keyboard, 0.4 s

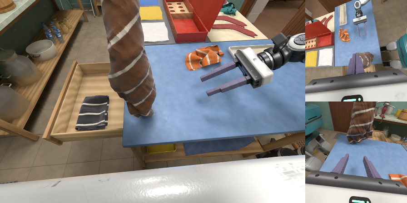R 200 348 308, -85 53 -8, -9 0 100, 59. L -55 24 288, 43 87 25, 13 21 -97, 1. Base. Head -5 56. Camera 1249, 0 83 56, 100 0 0

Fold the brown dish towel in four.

L> x1
